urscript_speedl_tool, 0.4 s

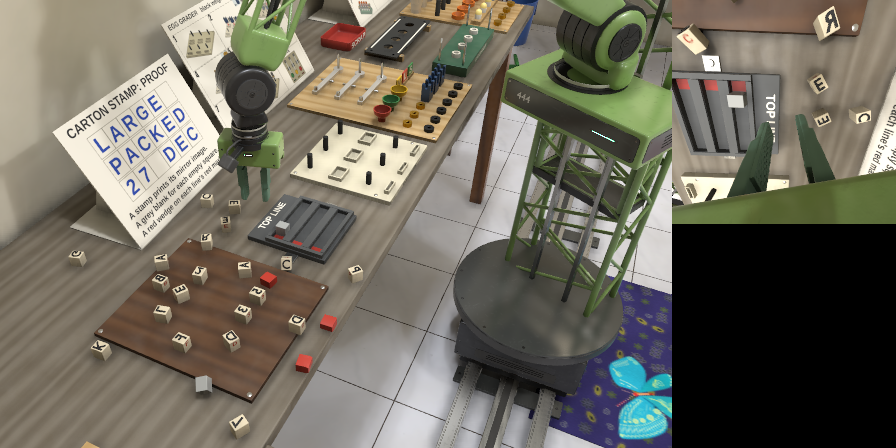R -155 729 948, 0 100 -2, -99 0 15, 30. Base. Camera 1611, 0 64 77, 100 0 0

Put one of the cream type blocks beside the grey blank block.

speedl(in_tool([-0.065, 0.118, 0.037, 0.02, -0.05, -0.54]), a=5)
rq_move(182)
set_base([0.000, 0.000, 0.000])
